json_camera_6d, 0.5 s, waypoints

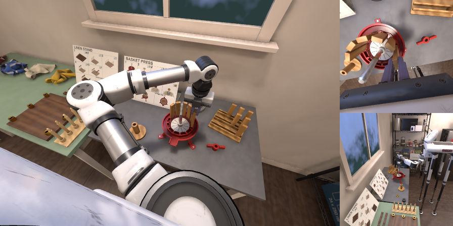R 119 -4 594, 0 64 77, 94 25 -21, 11. Base. Camera 692, 0 -64 -77
{"arm": {"position": [0.119, -0.004, 0.594], "rotation": [0.332, -0.725, 0.604, 0.943, 0.254, -0.213], "gripper": 0.011}, "base": [0.000, 0.000, 0.000]}

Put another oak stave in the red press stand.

{"arm": {"position": [0.119, 0.008, 0.609], "rotation": [0.331, -0.726, 0.603, 0.944, 0.254, -0.213], "gripper": 0.000}, "base": [0.000, 0.000, 0.000]}
